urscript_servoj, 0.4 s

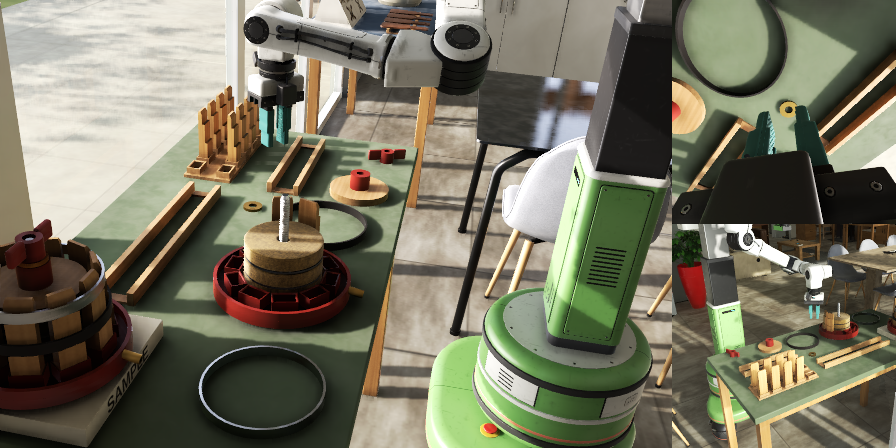R joints -105 60 96 112 -60 -96 -144, 607 250 188, 0 1 -100, 68 73 0, 24. Torso joints 582. Base. Camera 291 1507 692, 13 -88 -47, -98 -18 7
servoj([-1.8275, 1.0537, 1.6678, 1.9503, -1.0500, -1.6782, -2.5153])
rq_move(190)
set_torso([0.582])
set_base([0.000, 0.000, 0.0000])

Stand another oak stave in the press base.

servoj([-1.5116, 1.0237, 1.6518, 1.9441, -1.0290, -1.6967, -2.4861])
set_base([0.000, 0.000, -0.0003])
